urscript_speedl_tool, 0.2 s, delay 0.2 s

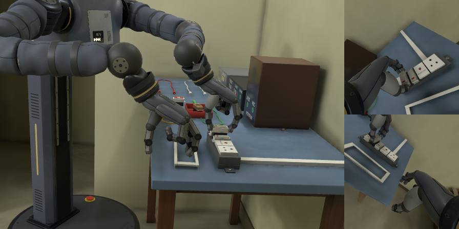R 14 319 796, 0 100 0, 100 0 9, 73, tips 15 3 125, 24 90 126, 6 91 125, -10 40 66, -22 39 60. L 156 325 1000, 1 100 1, -100 1 -5, 38, tips 15 -19 124, 23 -72 125, 6 -73 126, -10 -42 56, -22 -42 51. Base. Camera 391, 2 29 96, 100 -6 0

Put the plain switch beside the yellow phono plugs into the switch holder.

speedl(in_tool([0.000, 0.000, 0.000, 0.00, 0.00, 0.00]), a=5) # right
rq_move(61) # right
set_thumb([0.000, 0.000, 0.000]) # right
set_index([0.000, 0.000, 0.000]) # right
set_middle([0.000, 0.000, 0.000]) # right
set_ring([0.000, 0.000, 0.000]) # right
set_little([0.000, 0.000, 0.000]) # right
speedl(in_tool([0.001, 0.000, 0.015, 0.00, 0.00, 0.00]), a=5) # left
rq_move(192) # left
set_thumb([0.000, 0.000, 0.000]) # left
set_index([0.000, 0.000, 0.000]) # left
set_middle([0.000, 0.000, 0.000]) # left
set_ring([0.000, 0.000, 0.000]) # left
set_little([0.000, 0.000, 0.000]) # left
set_base([0.000, 0.000, 0.00])
